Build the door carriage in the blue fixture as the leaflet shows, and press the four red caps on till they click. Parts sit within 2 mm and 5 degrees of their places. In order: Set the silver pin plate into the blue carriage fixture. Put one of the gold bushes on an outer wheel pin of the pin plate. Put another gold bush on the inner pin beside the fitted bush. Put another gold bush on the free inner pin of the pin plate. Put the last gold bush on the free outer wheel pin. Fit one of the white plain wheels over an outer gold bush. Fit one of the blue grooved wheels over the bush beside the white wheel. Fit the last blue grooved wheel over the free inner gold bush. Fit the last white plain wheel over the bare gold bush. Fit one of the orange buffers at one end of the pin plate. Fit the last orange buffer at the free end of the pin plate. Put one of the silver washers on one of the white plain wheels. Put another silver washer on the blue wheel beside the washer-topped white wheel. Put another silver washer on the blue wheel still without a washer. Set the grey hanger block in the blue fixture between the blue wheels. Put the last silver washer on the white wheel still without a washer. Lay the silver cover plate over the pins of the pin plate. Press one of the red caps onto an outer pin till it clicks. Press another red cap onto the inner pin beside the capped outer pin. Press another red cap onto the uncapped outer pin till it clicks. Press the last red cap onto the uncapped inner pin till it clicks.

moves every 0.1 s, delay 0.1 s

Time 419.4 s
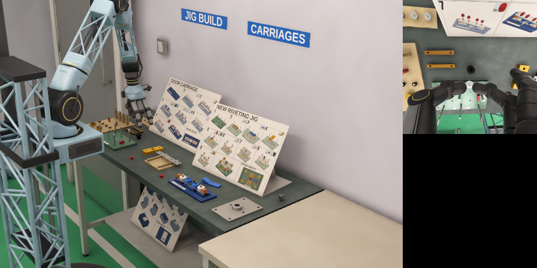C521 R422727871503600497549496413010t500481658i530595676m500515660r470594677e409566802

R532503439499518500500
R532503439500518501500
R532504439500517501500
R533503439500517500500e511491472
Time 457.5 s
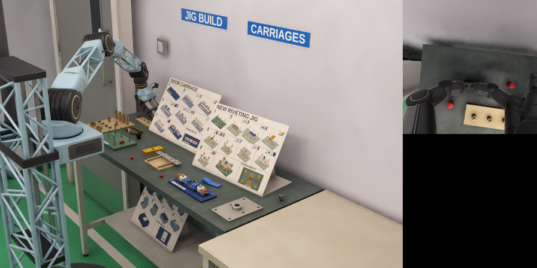C521 R427750964520597517566500425016t500478658i530620661m500518660r470620661e382628855

Rt500508496i500492506m500488494r500492506
Ri500492506r500492506
Ri500492505r500492505
Ri500492505r500492505
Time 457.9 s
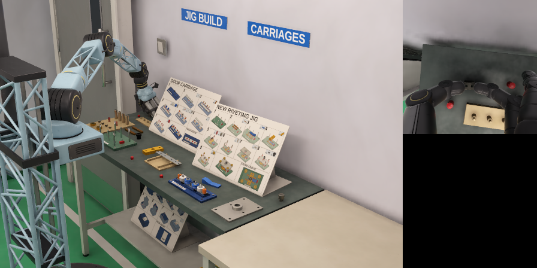C521 R427750964520597517566500425016t500478658i530610668m500518660r470610668e382628855

R500496499i500492505r500492505
R500489499i500492505r500492505
R498482499500501500500i500492504r500492505
R495478498500503500500i500493503r500494503
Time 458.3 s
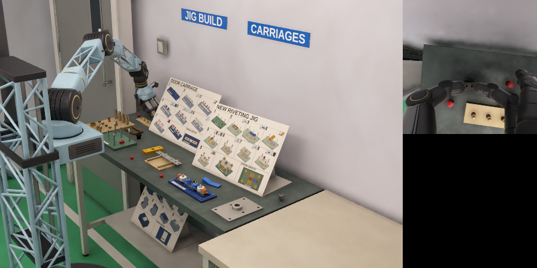C521 R427747963520597517565500424016t500478658i530601674m500518660r470601674e382625854

R487476491500509499500i500494503
R476474480499519497500
R471474467499526497500r500497501
R474478455498529497500
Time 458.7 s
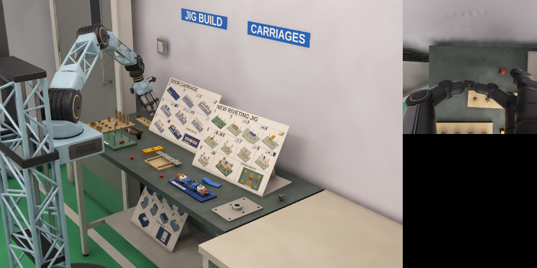C521 R420738958525596512550498414016t500478658i530595676m500518660r470597675e368614851

R487483442497528497500
R497487434497525498500
R507492431498521499500e476466480
R516495430499517500500e477472482
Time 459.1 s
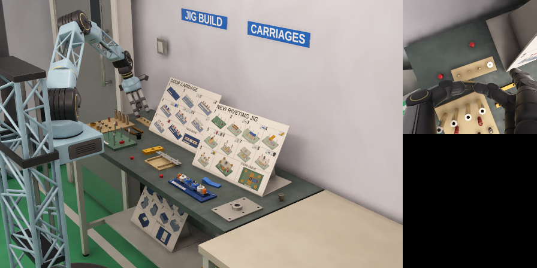C521 R417731930530595500512496401016t500478658i530595676m500518660r470595676e355599844

R521498430499514500500e480477484
R523498431499513500500e486480485
R525499431499512500500e491482487
R526499432499512500500e499482487
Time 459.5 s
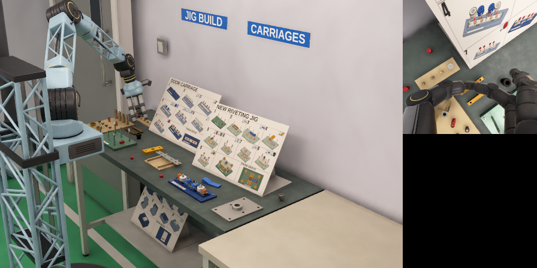C521 R425730901529596494493496400016t500478658i530595676m500518660r470595676e348589837

R526500432499511501500e507480486
R527500432499511501500e513480486
R527500432499511500500e516481486
R527500433499510500500e519482486
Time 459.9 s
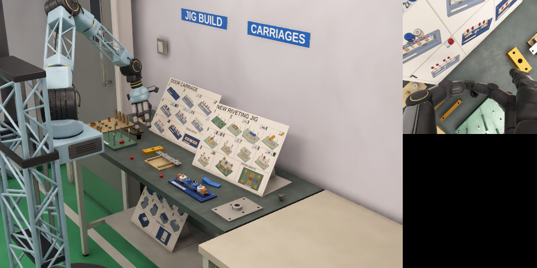C521 R436730872527596490477496403016t500478658i530595676m500518660r470595676e354580830

R527500433500510500500
R527500433500510500500
R526500434500510500500
R527501434500510501500
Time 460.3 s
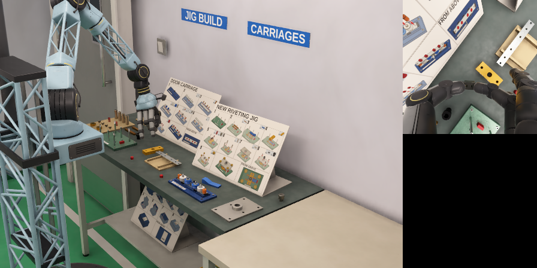C521 R447730844525596487464497407016t500478658i530595677m500518660r470595676e363573824

R527501434500510501500
R527501433500510500500
R527500433500510500500e537489482
R527500433500510500500e541490480
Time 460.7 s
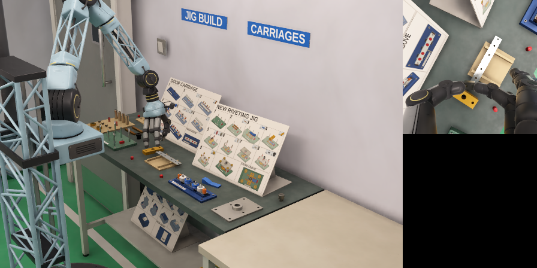C521 R457730820523596485452498412016t500478658i530595677m500518660r470595676e379567817

R526501435500510500500e539493482
R524501439500509500500
R524501442500509500500
R526501438500509500500e535501484
